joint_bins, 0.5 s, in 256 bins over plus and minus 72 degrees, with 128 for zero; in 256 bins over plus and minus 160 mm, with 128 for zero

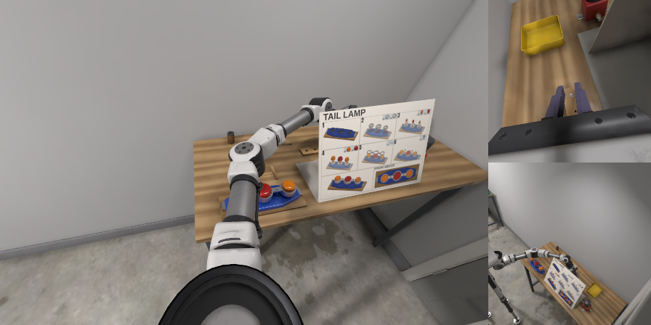R joints 7 84 78 56 80 57 33, 791 -536 59, 1 -70 -72, -100 0 -1, 20. Torso joints 541. Base. Camera 250 -13 534, 69 -11 -71, -16 -99 0

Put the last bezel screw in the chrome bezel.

128 125 129 127 129 125 130 47 128 128 128 128
